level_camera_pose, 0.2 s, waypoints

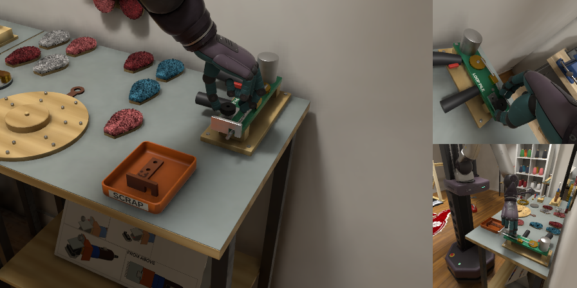R 41 438 703, 0 100 0, 100 0 8, 31, tips 15 23 125, 24 69 125, 7 70 125, -10 41 64, -22 39 59. Base. Camera 519, 2 60 80, 100 -4 0
R510609426500600500600500508031t500500500i500500500m500500500r500500500l500500500 B500500500

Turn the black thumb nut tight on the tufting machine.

R510610426500600500579500561030t500501499r500500501
